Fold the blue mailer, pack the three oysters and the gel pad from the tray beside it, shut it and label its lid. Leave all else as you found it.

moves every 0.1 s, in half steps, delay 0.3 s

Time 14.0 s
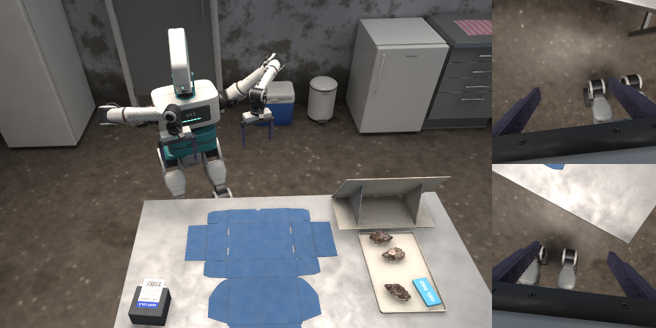C541 R419787581500600500406500465128e346731596 L507792623500600500406500465128e529724695

hold
B504500505
B514500519
B527501537
R505502497 L503502498 B537502552
L503502501 B543502560
B544502561
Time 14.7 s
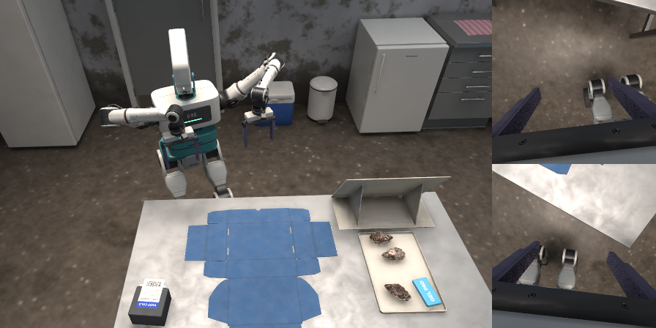C541 R427786576500600500408500460128e354731587 L513792624500600500409500459128e531724696

B539502555
B530502543
B518501525
R497498502 L498498501 B507500506
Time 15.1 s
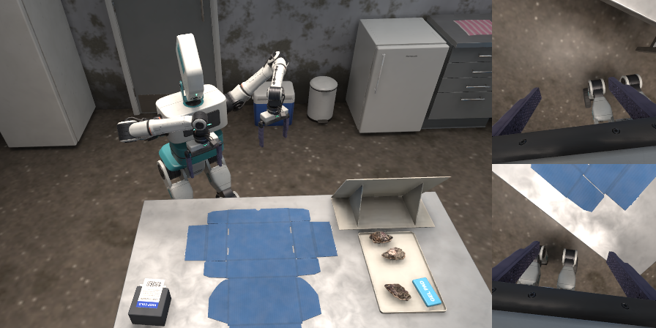C541 R459787563500600500418500443128e382731562 L533793626500600500418500442128e536724701

L497498499 B506500488
B513500472
R499502496 L501502494 B523499458
B531498446
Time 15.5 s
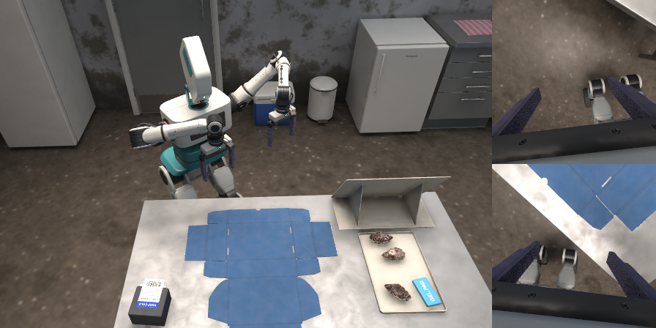C541 R462786560500600500418500442128e389731556 L536792624500600500418500442128e538724700

B536498437
L499500498 B539498432
B540498430
R497500499 B539497432
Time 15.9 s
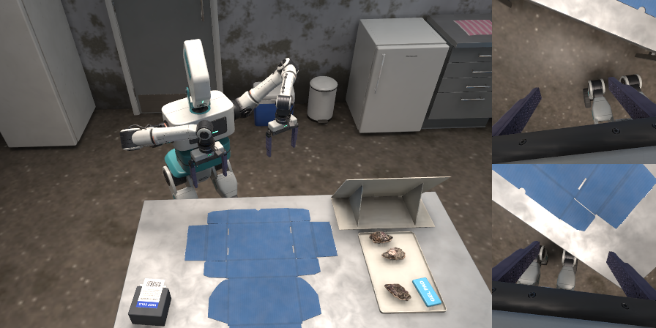C541 R452787546500600500411500455128e378731552 L535792597500600500411500455128e549724671

B535498439
B529498448
B522499460
R501500502 B514500475
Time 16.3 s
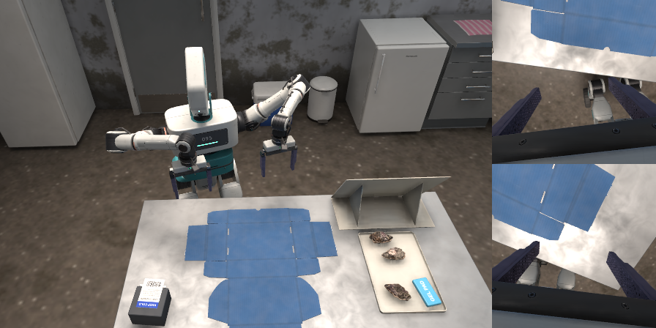C541 R433787526500600500403500476128e364731550 L526793558500600501403500476128e556724631

R503500501 B506500490
R504498502 L503500505
hold
hold
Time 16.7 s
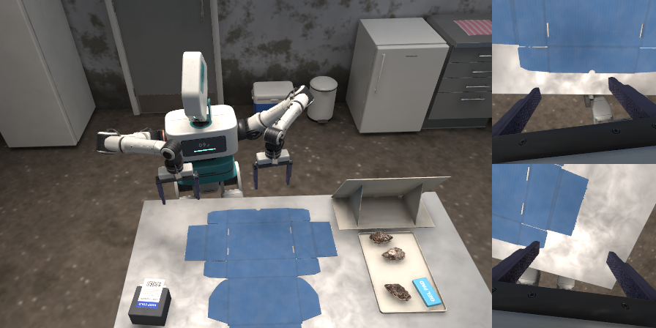C541 R428787522500600500402500482128e359731550 L522793547500600501402500482128e556724614

hold
hold
L503498501
L509496499498498501500
L519494496497494502500
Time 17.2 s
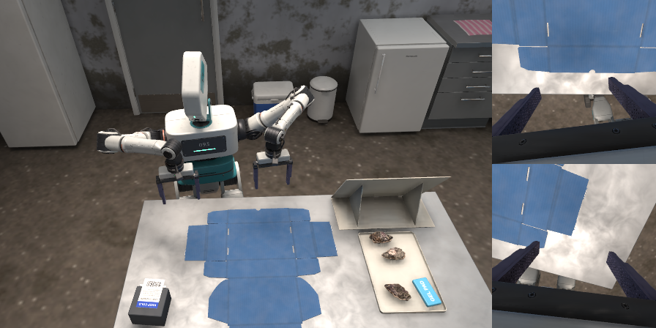C541 R428786522500600500402500482128e359731550 L522793548500600500402500482128e556724615

L529492497495492503500e510506522
L538488496492490506500e513508530
L545484496491488508500e518514536
L557484498490488510500e522518539
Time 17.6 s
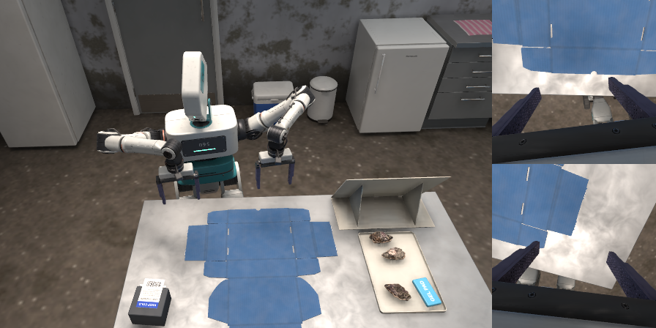C541 R428787522500600500402500482128e359731550 L526791548498600498402498478128e558725618

L563488500490486510500e525524544
L569490501488484511500e524530546
L573494504487484513500e527538550
L577498506485484517500e528546548
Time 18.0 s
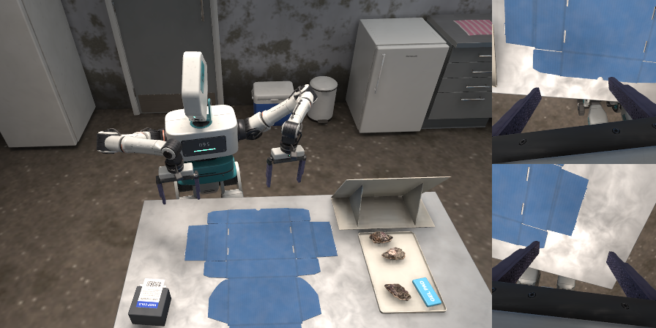C541 R428786522500600500402500482128e359731550 L538788547492599490405489469128e563729627

L576508509486484519500e528554548
L573518508486486519500e528564541
L569528506486488522500e528572534
L561540504487490523500e525576526
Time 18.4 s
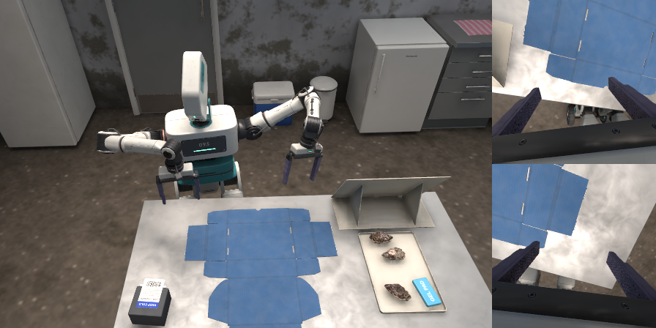C541 R428786522500600500402500482128e359731550 L554788549481595477412473460128e569740637

L549552498487492523500e523582516
L533562487487498523500
L522564473487502523500e517588489
L528556449481500518500e516588470
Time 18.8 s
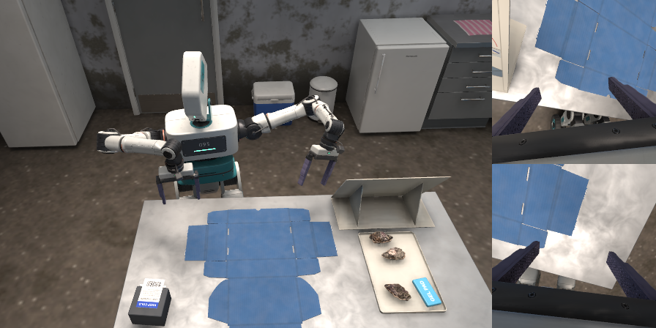C541 R428787522500600500402500482128e359731550 L568796549466587465422453458128e575758644

Re500498500 L543542422472498509500e508592456
L549532398466496504500e503586437
L541528380466498499500e496574420
L528530374469500497500e488564409
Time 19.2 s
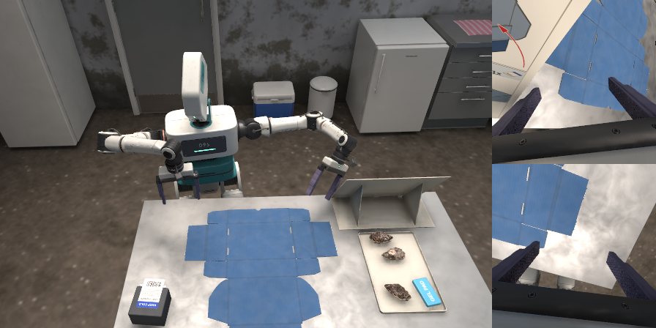C541 R428786522500600500402500482128e359731550 L575808539454575453430437467128e578778638

L509522368472504495500e481548397
L487516364476506490500e474530392
L467506360478510486500e465514388
L454492362480512482500e457498387
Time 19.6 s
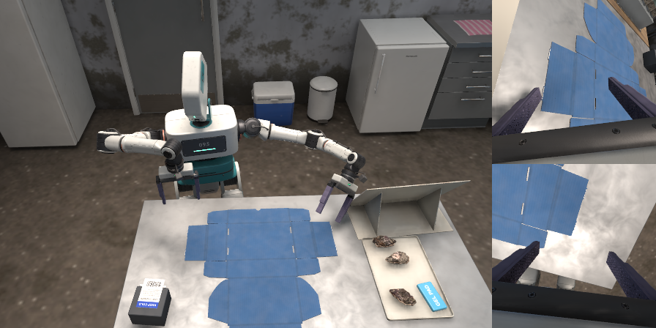C541 R428786522500600500402500482128e359731550 L580814512454563437429431484127e576792617

L443478367481512476500e453482392
L433466374484514472500e444466400
L425458387487514470500e441454407
L422470415499514470500e441448421
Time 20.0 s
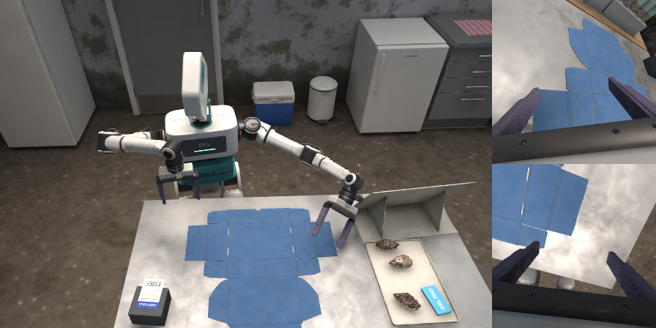C541 R428786522500600500402500482128e359731550 L571813482456559433420440501128e566792592

L436498459516508474500e453450442
L458518495530500480500e465456466
Re502502499 L476522514532494483500e473460475
L488516518530492484500e471458476
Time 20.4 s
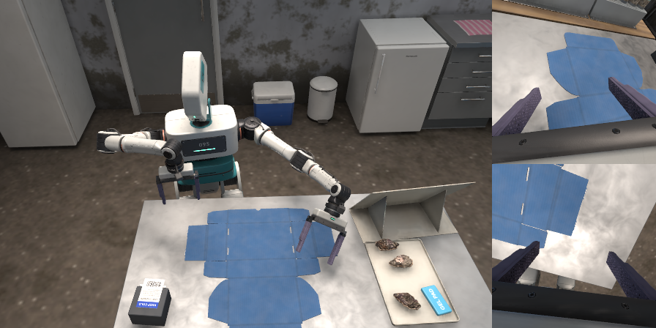C541 R428787522500600500402500482128e359731550 L554808463462568437410459510128e554780574

L499510520528490481500e472464480
L505500521524488481500e477464484
L508494519520488484500e477466487
L515490519518488483500e478472489
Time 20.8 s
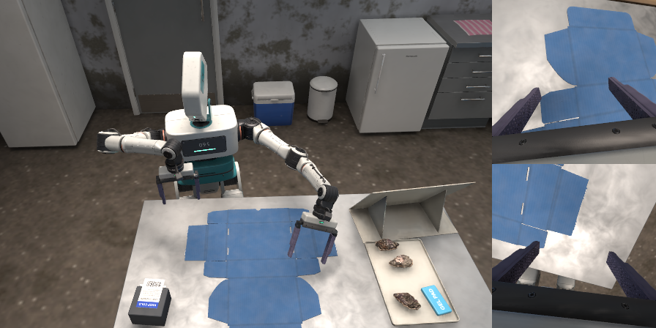C541 R428786522500600500402500482128e359731549 L551812467478587455404473494128e548772569

L516486516513488484500e482472491
L517488515511490485500e482476491
L512486511509492489500e483480492
L510488510506492491500
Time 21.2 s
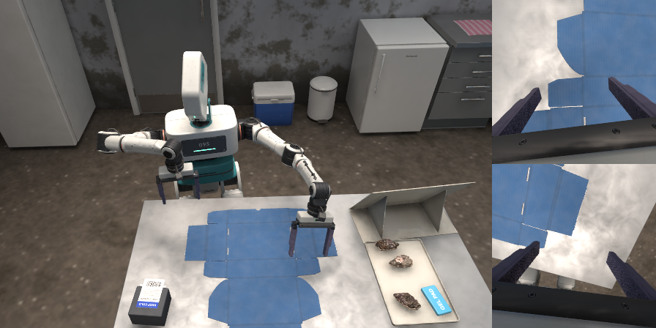C541 R428787522500600500402500482128e359732550 L554810471491593464403484484128e544765566

L510492508504494492500
L508496504504496495500
L501498502
hold
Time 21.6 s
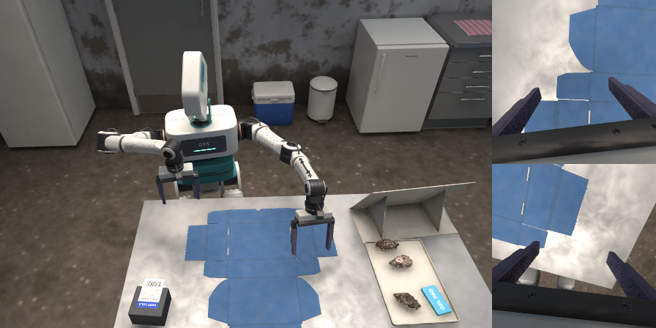C541 R428787522500600500402500482128e359731549 L557807473500595468403493477128e542762565

hold
hold
R528522459493508497461 L500504500500500500474
R556542418487516495460 L500510500500500500460
R566554402485518496460 L502516499500500500460
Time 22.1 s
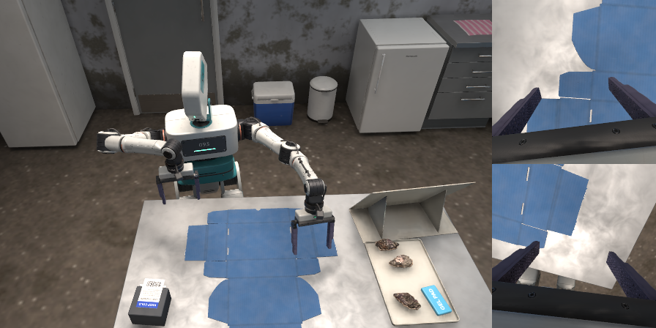C541 R428787522500600500402500482128e359731549 L557807473501595469403494477128e541762565

R564552403482518495500e567518474 L500516500500500500460
R565550404482520495460e570518479 L498514501501500502460
R564550403482520495460e575526478 L500514500501500502460
R566552402481518496460e579536480 L499514498498500501460
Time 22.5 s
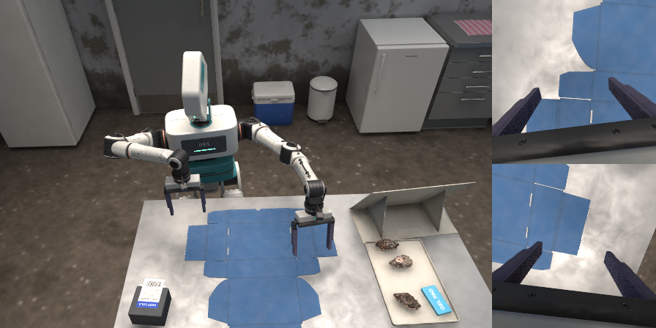C541 R441797503502599490400502494088e372735543 L557809473502595469403494477102e542763566

R566552402481518496460e588542483 L500514500498500501460
R566550402481518496460 L501512502500500500460
R561546408482518498460 L500512500500500500460
R539528444 L500508500500500500460
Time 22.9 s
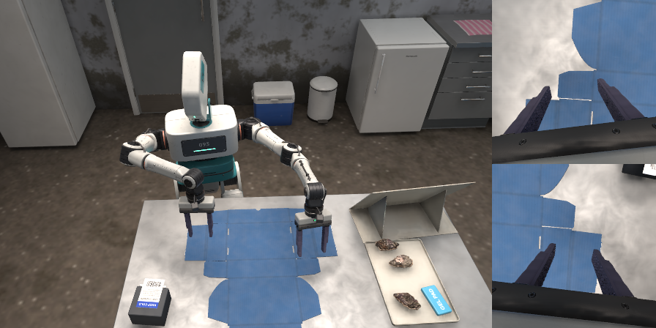C541 R455808482502597478400504508040e390743539 L557812473501595469403493476073e544765566

R515510480494504499500 L500502500500500500460
L498498501500500500460
L498500501500500500469
hold
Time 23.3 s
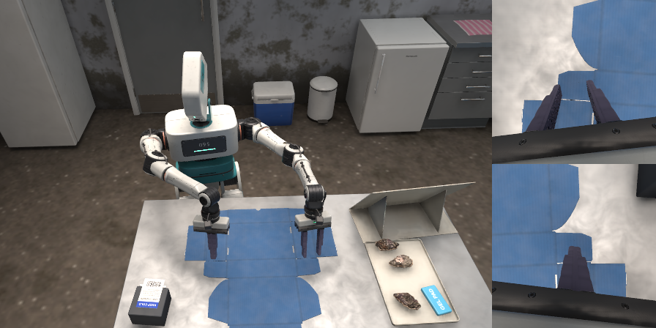C541 R463814470500596471401505516000e405751539 L557814473501595469403493476042e544766567

L500500500
hold
hold
R498528501 L499528498
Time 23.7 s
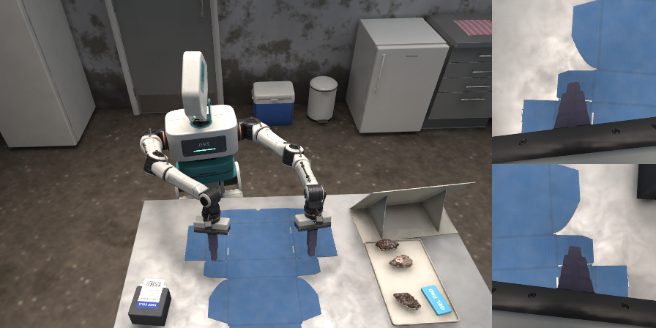C541 R463814470501595470402506517000e405751538 L557814473501595469403493476000e545766567

R494558502 L496558498500502500500
R494572502 L498572497
R494566502499502498500 L497566499
R497546502 L496546501
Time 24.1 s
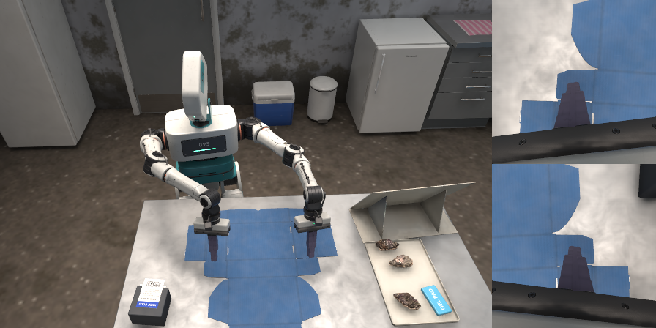C541 R463820470501595470402506516000e403753537 L557820473501595469403493477000e546770567

R500526500500500500500 L500526500
R501516502 L500516500
R501514502e500504500 L500514500e501498502
Re504502499
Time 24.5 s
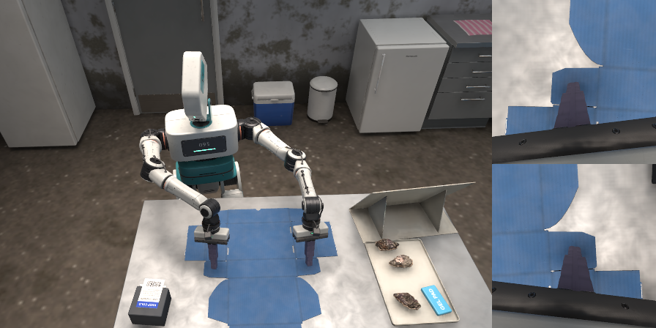C541 R462831470501595469402506517000e401757536 L556831473501595469403493477000e548775568

hold
hold
hold
R484512501 L482510498
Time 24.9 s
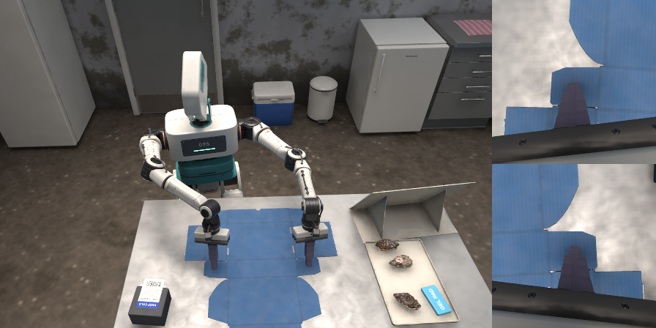C541 R462831470501595469402507517000e402757536 L556831473501595468403493477000e548775569

R466512499 L463508499
R453512498 L451510499
R452512497 L453510498
R450512498 L453510498
R450512498 L452508497
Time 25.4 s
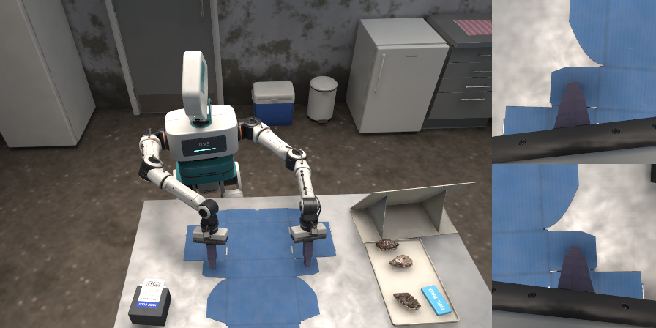C541 R458831470502595469402507517000e396755535 L552831473501595468403494477000e549775569

R450512498 L451508499
R453510498 L456506499
R457492498 L480488499
R462474497 L509470499
